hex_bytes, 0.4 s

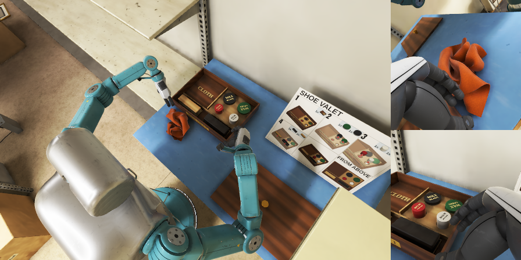R 57 805 321, -44 83 35, 62 0 78, 47, tips 15 16 125, 21 78 125, 4 78 126. L -251 917 585, 0 100 0, -54 0 84, 27, tips 15 -26 124, 21 -68 125, 4 -68 125. Base. Camera 987, -10 91 41, 99 11 0

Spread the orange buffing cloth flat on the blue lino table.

80080080080080080083780080080080080080080080080084F83F9467FA7FDA4BB5B800800800800800800800800800800800800
